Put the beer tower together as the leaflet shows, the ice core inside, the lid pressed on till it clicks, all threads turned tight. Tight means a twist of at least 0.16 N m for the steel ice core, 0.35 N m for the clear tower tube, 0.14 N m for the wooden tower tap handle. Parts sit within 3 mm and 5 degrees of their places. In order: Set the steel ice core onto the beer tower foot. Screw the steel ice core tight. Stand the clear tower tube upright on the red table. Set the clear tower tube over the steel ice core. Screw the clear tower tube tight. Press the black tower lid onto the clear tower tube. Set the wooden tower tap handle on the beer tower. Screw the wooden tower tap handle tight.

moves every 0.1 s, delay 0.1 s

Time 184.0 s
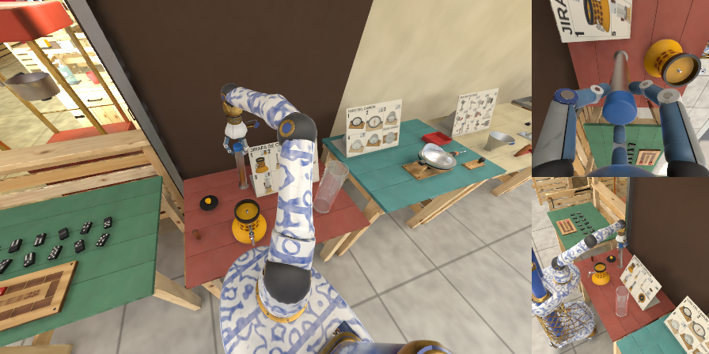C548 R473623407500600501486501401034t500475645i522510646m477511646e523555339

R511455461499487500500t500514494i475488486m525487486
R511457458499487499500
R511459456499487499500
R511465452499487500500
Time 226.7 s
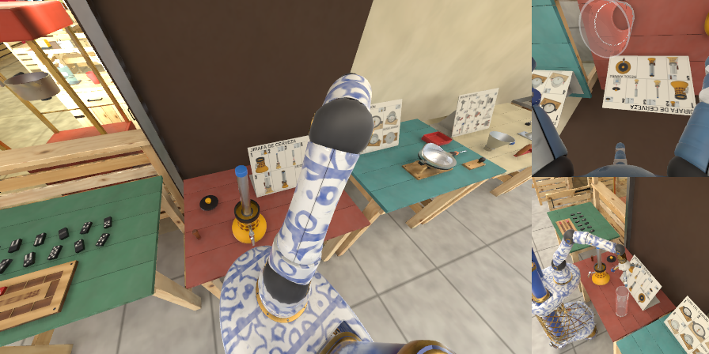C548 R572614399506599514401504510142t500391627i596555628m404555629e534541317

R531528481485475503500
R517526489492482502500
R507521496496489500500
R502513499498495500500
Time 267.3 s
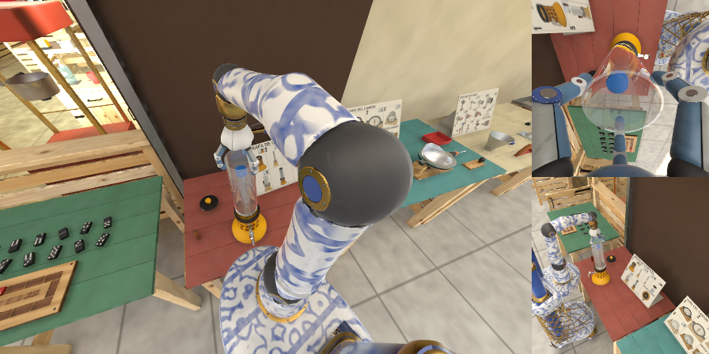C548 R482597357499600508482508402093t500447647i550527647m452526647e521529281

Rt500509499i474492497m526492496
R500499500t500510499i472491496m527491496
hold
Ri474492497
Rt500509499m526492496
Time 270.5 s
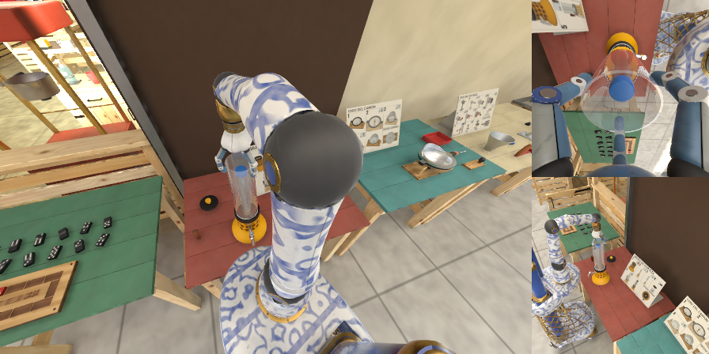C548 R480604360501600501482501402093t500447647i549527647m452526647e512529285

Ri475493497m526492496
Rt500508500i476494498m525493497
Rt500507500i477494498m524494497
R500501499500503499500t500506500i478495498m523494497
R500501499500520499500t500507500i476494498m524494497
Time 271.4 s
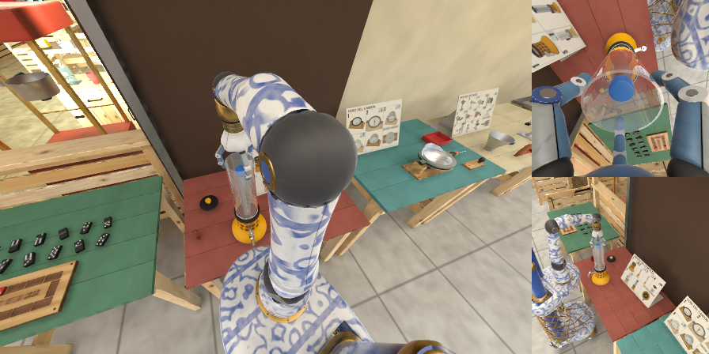C548 R480604360502600500431501428093t500447647i550526647m453526647e511529286

R499502500499556499500t500510499
R499502501499557500500i472493496m526492496
R499501501499557500500i471493496m526491496
R499501501498555500500i472494497
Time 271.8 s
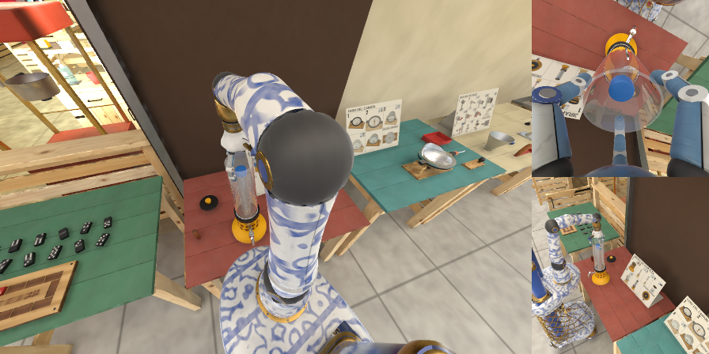C548 R481604360502600499400502499093t500446647i550525647m454525646e510529287

R499501501498556500500i473495497m524492497
R499501502499557500500t501509500i474496497m523493497
R499501502499557500500
R500501501498556500500
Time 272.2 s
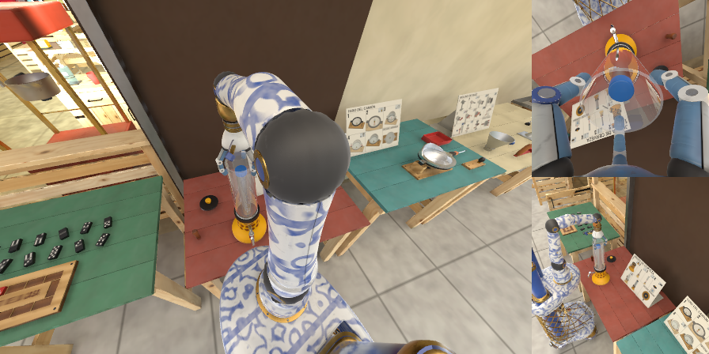C548 R481604361502600498429503571093t500446647i550525647m453525646e510529287

R500501502498556500500
R500501502499556500500t501511500i472495497m524493497
R500501501499556501500
R500501501499556501500
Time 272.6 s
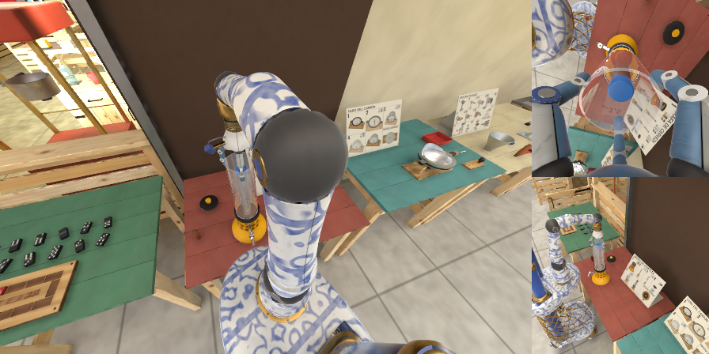C548 R481604360501600497502503600093t500445647i549525647m453524646e510529287

R500501502499556500500t501513499i472494496m526493496
R500501502500557500500i471493496m527492496
R501501501500556500500t501514499m528492496
R501501501500556501500t501513499i472493496
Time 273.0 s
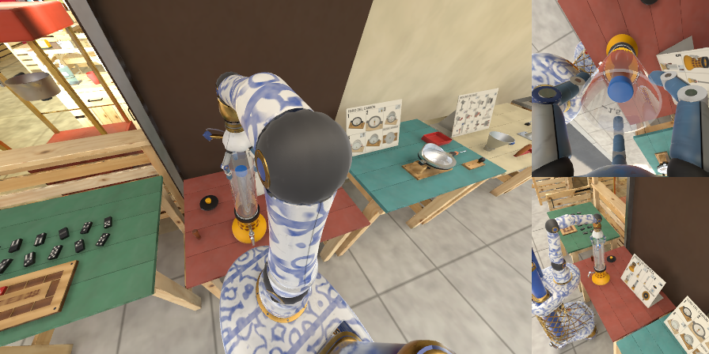C548 R481604360500600498573501568093t500445647i548525647m452523646e511529287

R501501501499556501500t501512499i473493496m528493496
R501501501499557500500
R501501501499557500500t500511499i475494497m527494497
R501501501500556500500
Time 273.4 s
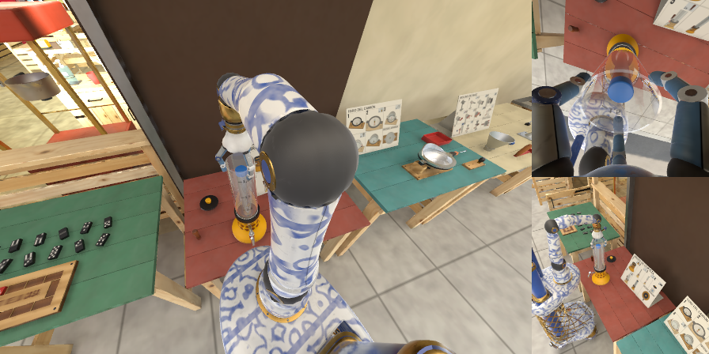C548 R481604360499600499600501495093t500446647i548526647m451524646e512529286

R501501501500553500500t500510499i476494497m526494497
R501501500500536500500
R501501500500516500500t500509500i477494498
Rt500508500i478494498m525495498
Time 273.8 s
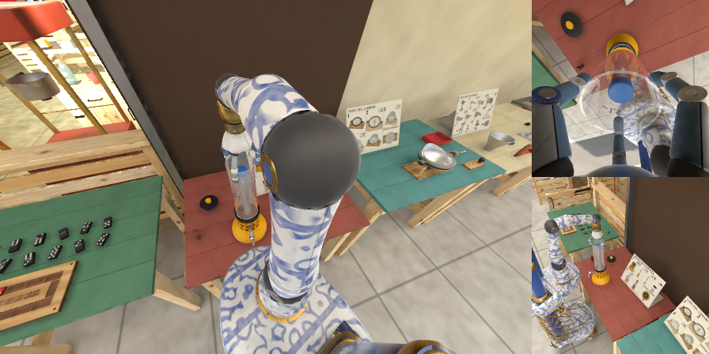C548 R481605360500600500579500439093t500446647i548526647m452524646e512529285

hold
R502502500t500506500i483494499m518493499
Rt500502500i493498500m508498500
Rt500499500i501500500m500501500
Rt500499500i501501500m499501500
Rt500499500i501502500m499501500
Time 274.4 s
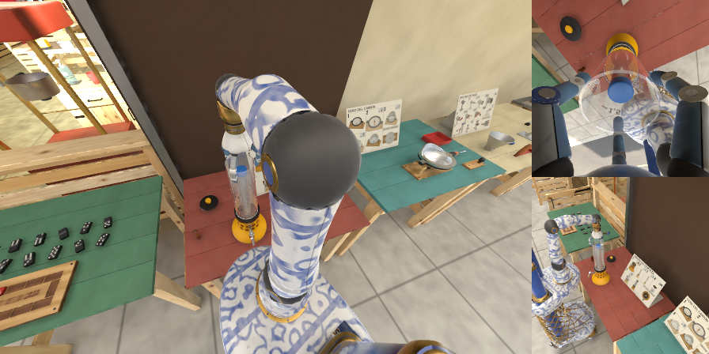C548 R481605360500600500579500438096t500444647i550526646m450524646e512529285

Rt500498500i502502500m499502500
Rt500495500i504503500m496504500
Rt500493499i505504500m495506500
Rt500495500m497505500
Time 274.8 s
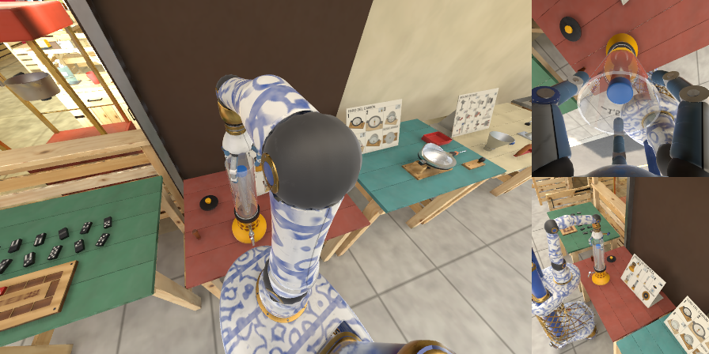C548 R481605360500600500578501438103t500440647i552528647m447527646e512529285

Rt500498500
Ri500501500
hold
R500499500500497500500
R499499501501480500500
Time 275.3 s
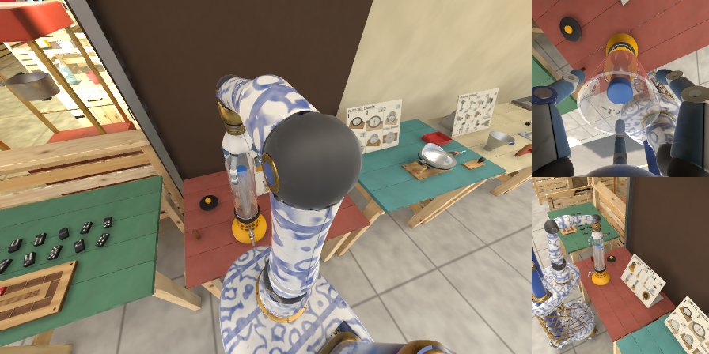C548 R481605360500600500579501438110t500437647i555531647m445531646e512529285

R499498501501459500500
R499498501501448500500
R500499500501445499500
R500500500501445499500
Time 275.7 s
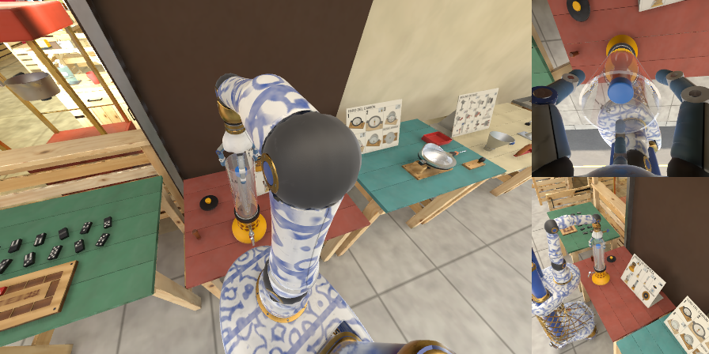C548 R480604360499600501600501492110t500437647i554531647m445531646e512529285

R500500500501445500500
R500500500501444500500
R500500500501445499500
R500500500501445499500
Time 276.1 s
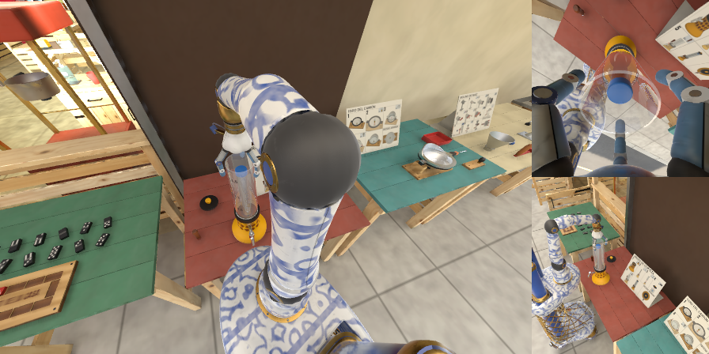C548 R480604360500600501575500566110t500437647i554531647m445531646e512529285

R500500500500445499500
R500500500500445500500
R500500500500444500500
R500500500501445500500
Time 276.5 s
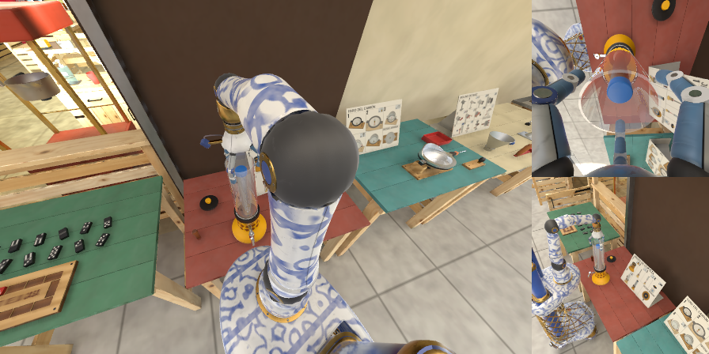C548 R480604360500600500506500600110t500437647i554531647m445531646e511529286

R500500500501445500500
R500500500501445500500
R500500500501445500500
R500500500501445500500
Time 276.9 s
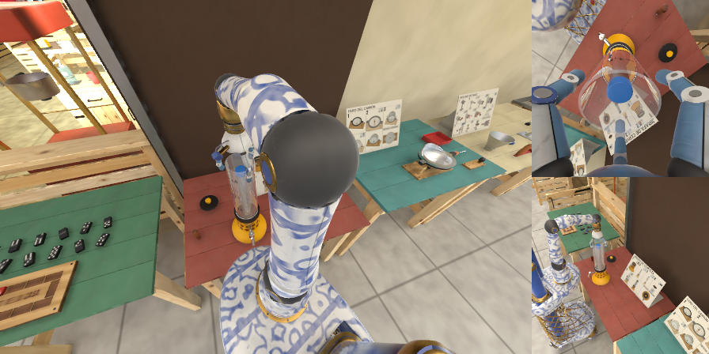C548 R480605360500600500433500574110t500437647i554531647m445531646e511529285

R500500500501444499500
R500500501501444499500
R500500500501445500500
R500500500501445500500
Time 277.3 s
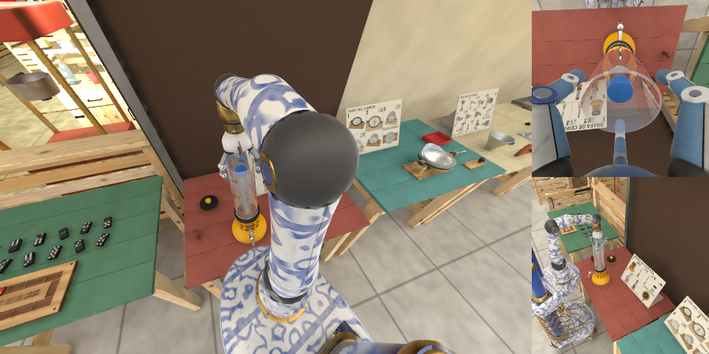C548 R480605360500600500400500503110t500437647i554531647m445531646e511529286

R500499500501444500500
R500499500501445499500
R500500500501447499500
R500500500500465500500
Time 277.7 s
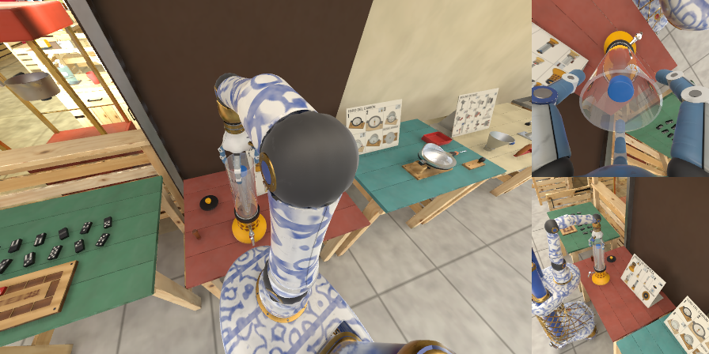C548 R481604360500600500428500430110t500437647i554531647m445531646e511529286

R500500500500486500500
hold
R500500500500500500500
hold
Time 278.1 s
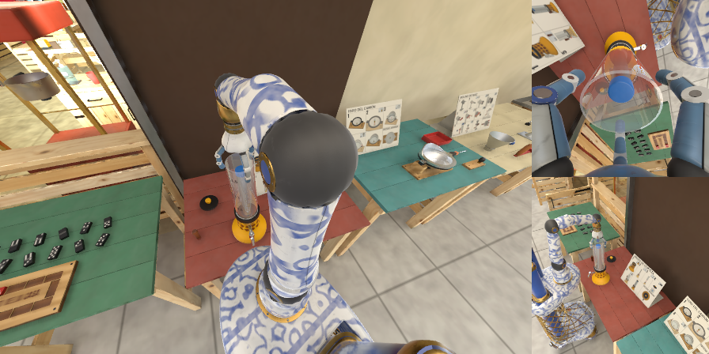C548 R480605360500600500445500416110t500437647i554531647m445531646e511529286

hold
Rt500503500i498499500m503499500
Rt500508500i493496500m505497500
Rt500510500i491495500
Rt500503500i496498500m505497500
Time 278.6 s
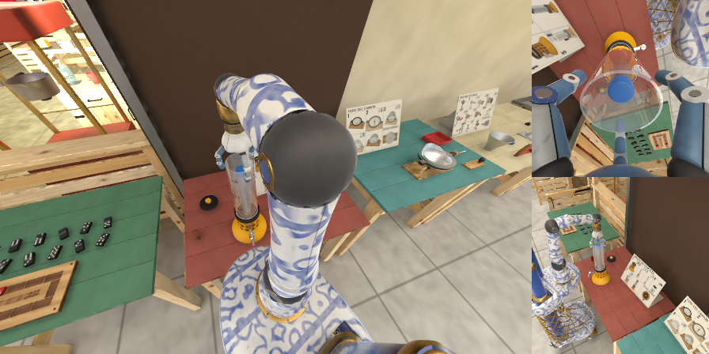C548 R480605360500600500445500416101t500442647i551529647m448530646e511529286

Rt500497500i501500500m505497500
Rt500501500i492495500m508496500
Rt500518499i473484496m526485497
Rt500533495i456475487m541476488
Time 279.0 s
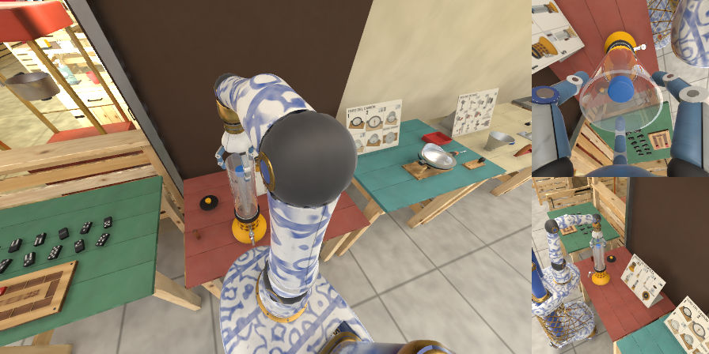C548 R480605360500600500445500416094t500444647i548527647m453527646e511529286

R501500500500502500500t500535492i453473482m546474483
R501500500500521500500t500531494i457476486m542477486
R501500501500543500500t500527496i462479489m537479490
R500500500499555500500t500521497i468482492m530482493
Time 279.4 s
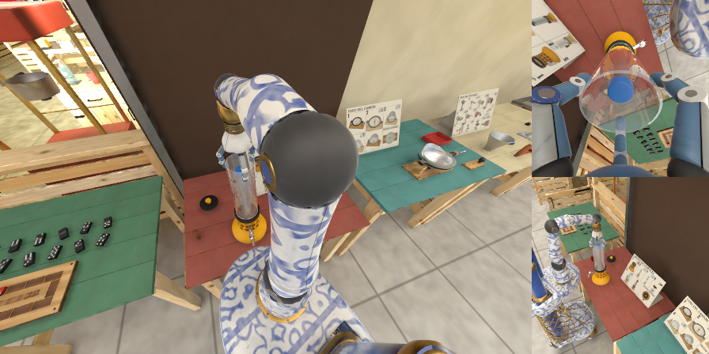C548 R481605360500600500423500436092t500446647i547527647m454527646e511529286

R500500500499558500500t500517498i472485495m526485495
R500500500499558500500t500515499i475487496m523487496
R500500500499558500500t500514499i477488497m521488497
R500500500499558501500t500513499i478489497m520489497
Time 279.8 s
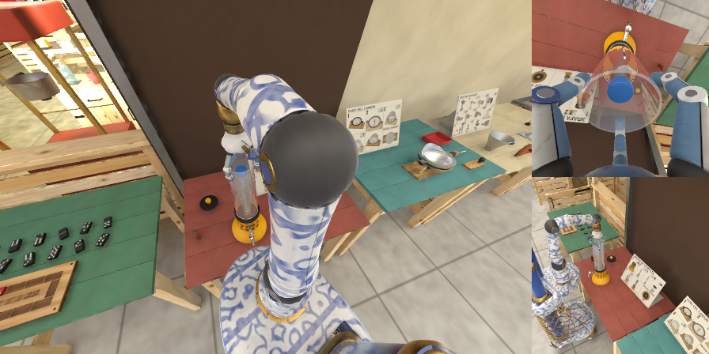C548 R480605360501600500401501514093t500445647i548527647m453526646e511529286

R500500500499558501500t500513500m520490498
R500500500499558500500
R500500500498558500500i478490497
R500500500499559501500t500515499i476489497m522488497
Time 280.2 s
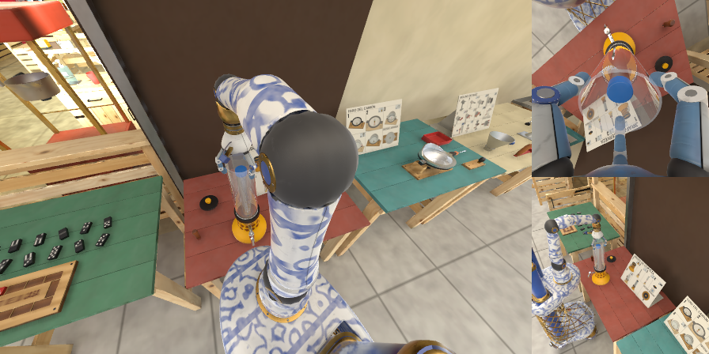C548 R481605360501600500444500583093t500444647i548526647m453526646e511529286

R500500500499559501500t500517499i474488496m524487496
R500500500499558501500t500518499m525487496
R499501500499558501500i474487495
R499501500499558501500
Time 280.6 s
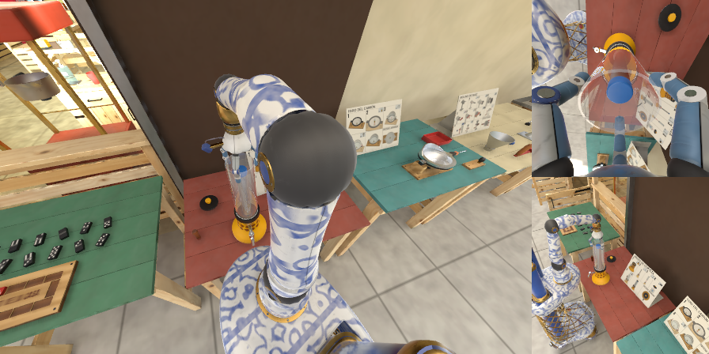C548 R481605360501600500524500597093t500444647i547527647m453526646e511529286

R499501500499558501500
R499501500500558501500
R499500500500558501500t500517498i476487496m525488496
R499501501500558501500
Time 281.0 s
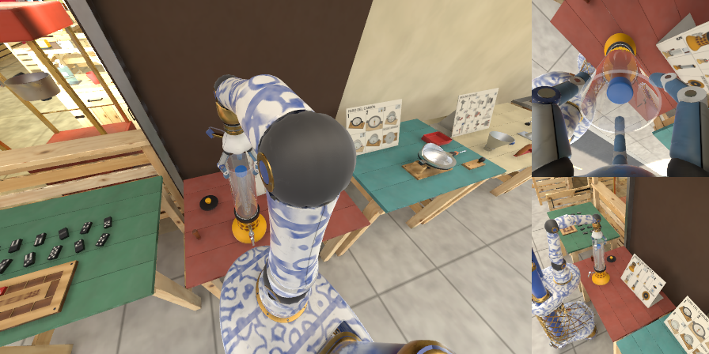C548 R481605360501600500588499547093t500444647i547527647m453526646e511529286

R499501501500558501500
R500501501500559502500t500515499i477487496m524488497
R500501501500556502500
R500500501500537501500t500513499i479488497m522489497
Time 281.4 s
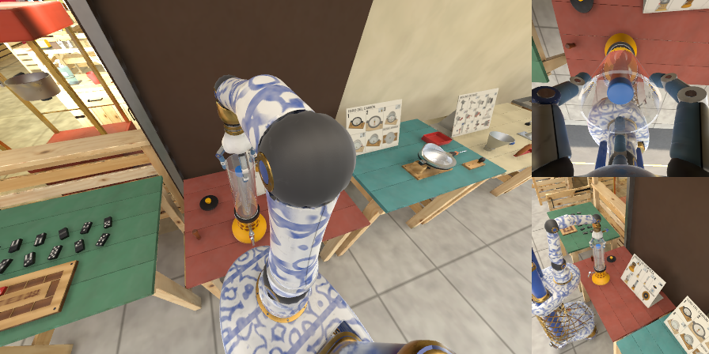C548 R481605360501600500595499467093t500445647i547527647m453526646e511529286

R499500501500516501500
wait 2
Rt500511499i483490498m518491498
Rt500504500i493496500m507496500
Rt500499500i501500500m499500500
R500500501i501500500m499500500
Rt500498500i501500500m499501500
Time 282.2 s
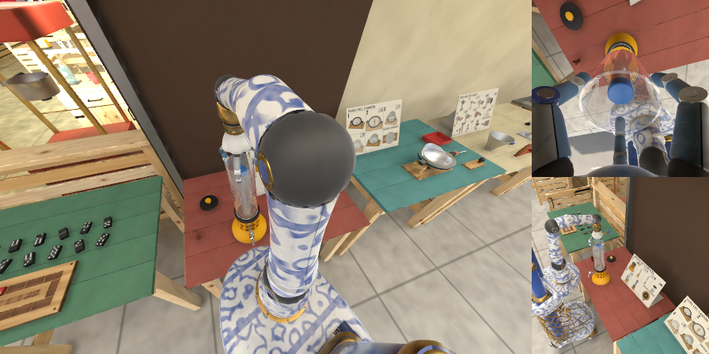C548 R480605360500600500589499454096t500444647i548528646m451528646e511529286

Rt500497500i502501500m499501500
Rt500495500i504502500m496502500
Rt500494500i506503500m494504500
Rt500496500m495503500
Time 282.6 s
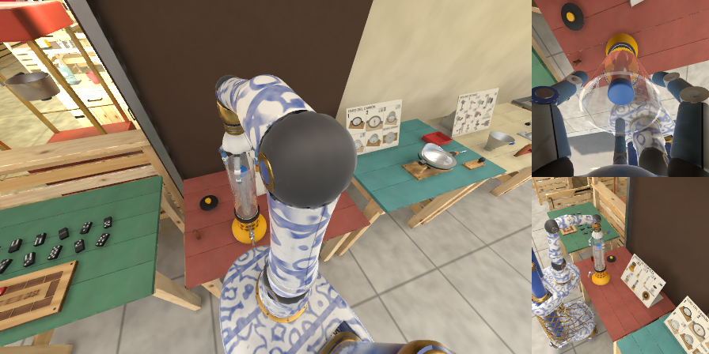C548 R480605360500600500589500454106t500439647i552530647m447530646e511529286

Rm498502500
R500500500
hold
R500500500500497500500
R500500500500479500500
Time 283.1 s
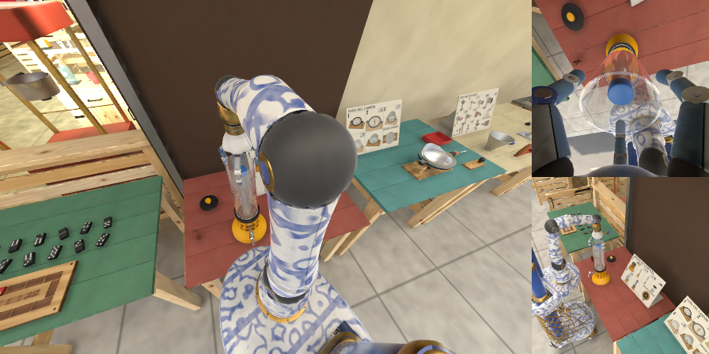C548 R480605360500600500590500456111t500437647i555532647m445532646e511529286

R501500499501458499500
R501499499501445500500
R500499499501442500500
R500500500501442500500
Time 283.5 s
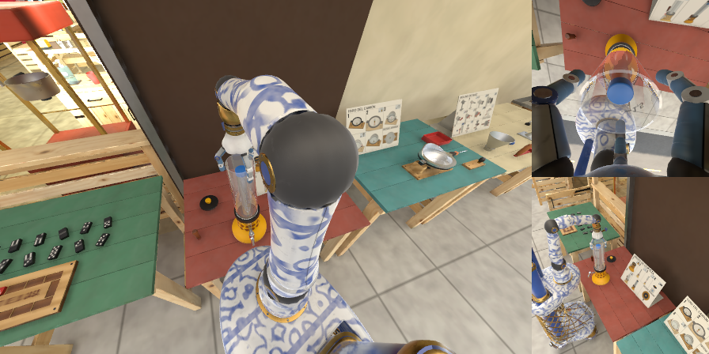C548 R481605360500600500597500523111t500437647i555532647m445532646e511529285

R500500500501441500500
R500500500501442500500
R500500500501442500500
R500500500501442500500
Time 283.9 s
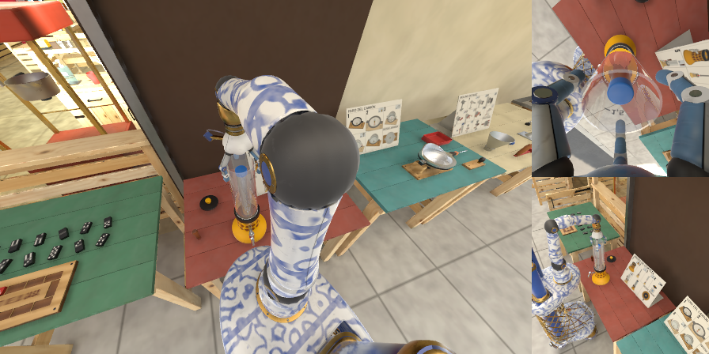C548 R481606360500600500548500588111t500437647i555532647m445532646e511529285

R500499500501442499500
R500499501501442499500
R500500501500442500500
R500500500500442500500
